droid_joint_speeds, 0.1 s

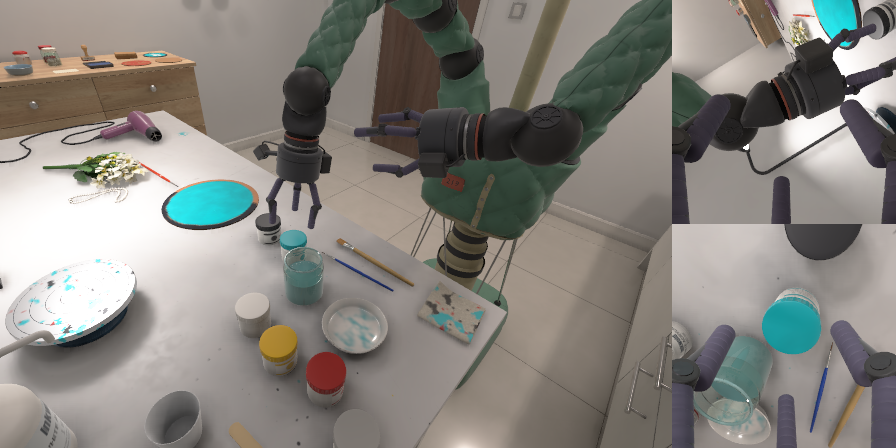R joints -3 49 12 68 -29 46 -114, 688 -153 112, 16 0 -99, -70 -70 -11, 75. L joints 1 18 46 69 70 58 -38, 607 -33 294, 20 -94 -26, -6 26 -96, 84. Torso joints 199. Camera 1029 281 497, -60 -55 -59, -70 71 5

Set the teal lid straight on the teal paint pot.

[0.02, 0.37, -0.21, -0.40, 0.19, 0.55, -0.79, 0.26, 0.00, 0.00, 0.00, 0.00, 0.00, 0.00, 0.00, 0.17, 0.000]
